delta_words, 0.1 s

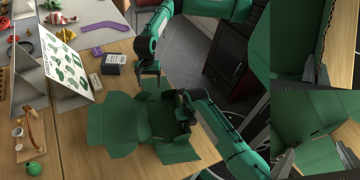R 48 677 599, 12 98 -16, -97 15 20, 80. L 203 769 424, -1 100 0, 99 1 13, 3. Base. Camera 798, -2 77 64, 100 3 0

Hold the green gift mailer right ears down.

R left 24 down 6 near 14 tipaway 6 ccw 15 tipleft 6 L right 0 tipaway 0 close 3 B500500500
